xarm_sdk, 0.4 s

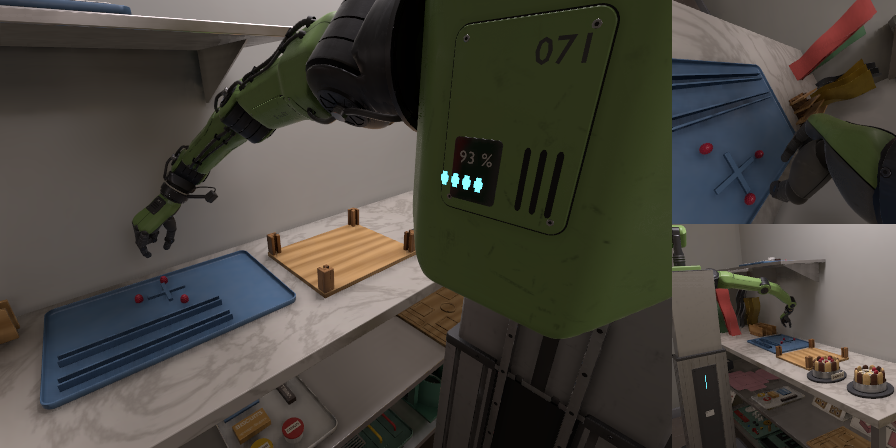R 202 -776 948, 6 -34 -94, 97 25 -3, 18, tips 15 24 124, 15 70 125, 7 44 74, -10 41 66. Base. Camera 326 92 1323, -57 -72 -39, -78 63 -3
arm.set_servo_cartesian([201.7, -776.2, 947.9, -178.2, 20.4, 104.9])
arm.set_gripper_position(162)
arm.move_thumb(15.1, 23.7, 124.3)
arm.move_index(15.2, 70.0, 125.2)
arm.move_middle(6.6, 44.1, 73.9)
arm.move_ring(-10.1, 40.5, 65.7)
base.move(0.0, 0.0, 0.0)

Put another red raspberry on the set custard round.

arm.set_servo_cartesian([196.3, -816.3, 950.4, -179.1, 21.6, 82.7])
arm.set_gripper_position(164)
arm.move_thumb(15.2, 23.5, 124.3)
arm.move_index(15.1, 70.1, 125.2)
arm.move_middle(6.5, 44.5, 73.0)
arm.move_ring(-10.0, 40.5, 65.8)
